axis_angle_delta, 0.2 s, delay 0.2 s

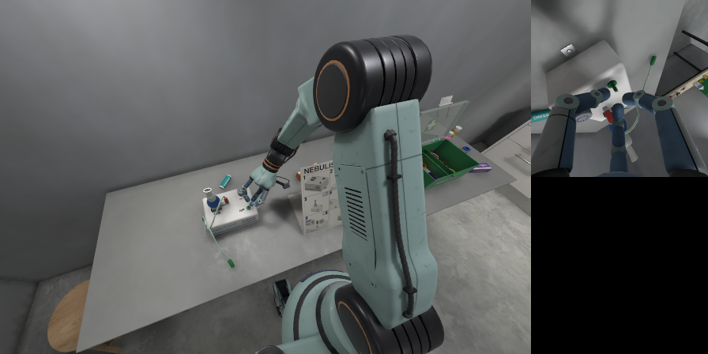R 353 190 131, -34 54 -77, -58 52 62, 16, tips 0 -24 146, 11 7 143, -10 3 143. Base. Camera 42 196 730, 56 -11 -82, -20 -98 0

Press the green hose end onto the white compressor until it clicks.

position: -2.1 2.4 5.2; rotation: -0.64 0.49 -0.60 15.4; gripper: 3.6; thumb: 0.0 -0.2 0.0; index: 1.2 0.6 0.3; middle: -1.3 0.9 0.4
base: 0.0 0.0 0.0
